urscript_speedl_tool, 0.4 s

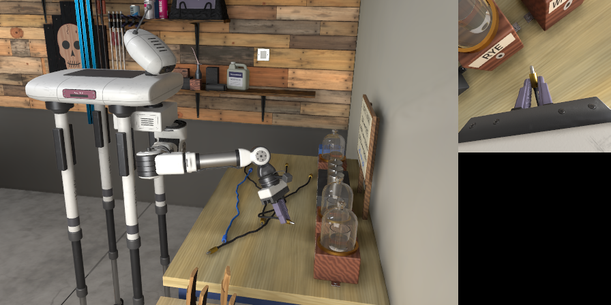R 187 659 1266, 38 89 -26, -57 1 -82, 14. Base. Camera 728, 0 32 95, 100 -1 0

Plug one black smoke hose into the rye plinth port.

speedl(in_tool([0.015, -0.072, 0.031, 0.29, 0.01, -0.59]), a=5)
rq_move(255)
set_base([0.000, 0.000, 0.000])
